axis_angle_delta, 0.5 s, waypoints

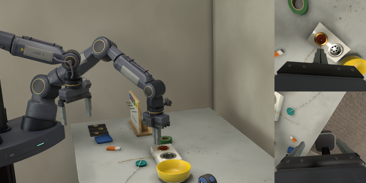R 441 65 231, 0 0 -100, 0 -100 0, 110. L 591 351 73, 0 0 -100, 100 -6 0, 1. Camera 1654 -884 736, -66 70 -26, 74 67 -6

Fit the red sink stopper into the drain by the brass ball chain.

right position: 0.0 0.0 0.0; rotation: 0.69 -0.73 0.04 0.1
left position: -0.1 -1.3 -2.5; gripper: 2.2
